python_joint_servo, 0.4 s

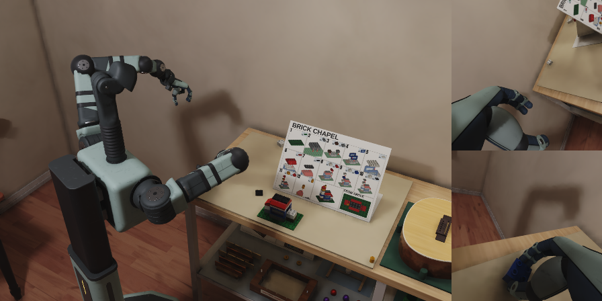R joints 102 10 51 90 13 -3 -47, 489 80 31, -23 20 -95, 67 74 0, 30, tips 13 17 104, 20 60 106, 5 60 105, -8 33 55. L joints 168 33 21 106 38 -23 -31, 513 273 331, 0 0 -100, -100 8 0, 45, tips 13 -10 104, 20 -68 105, 5 -68 105, -8 -34 56. Torso joints 699. Base. Camera -476 -1221 1335, 52 63 -58, 76 -64 -2
right.servo_j([1.780, 0.179, 0.890, 1.563, 0.234, -0.059, -0.828])
right.gripper.move(0.030)
right.move_thumb(0.013, 0.017, 0.104)
right.move_index(0.020, 0.060, 0.106)
right.move_middle(0.005, 0.060, 0.105)
right.move_ring(-0.008, 0.033, 0.055)
left.servo_j([2.941, 0.572, 0.359, 1.848, 0.660, -0.408, -0.543])
left.gripper.move(0.045)
left.move_thumb(0.013, -0.010, 0.104)
left.move_index(0.020, -0.068, 0.105)
left.move_middle(0.005, -0.068, 0.105)
left.move_ring(-0.008, -0.034, 0.056)
torso.move(0.699)
base.move(0.000, 0.000, 0.000)

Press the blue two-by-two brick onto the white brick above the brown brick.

right.servo_j([1.903, 0.295, 0.900, 1.665, 0.277, -0.101, -0.793])
right.gripper.move(0.012)
right.move_thumb(0.014, 0.036, 0.100)
right.move_index(0.019, 0.050, 0.103)
right.move_middle(0.005, 0.051, 0.103)
right.move_ring(-0.008, 0.033, 0.053)
left.servo_j([2.941, 0.570, 0.360, 1.848, 0.661, -0.410, -0.542])
left.move_index(0.020, -0.069, 0.105)
left.move_ring(-0.008, -0.034, 0.055)
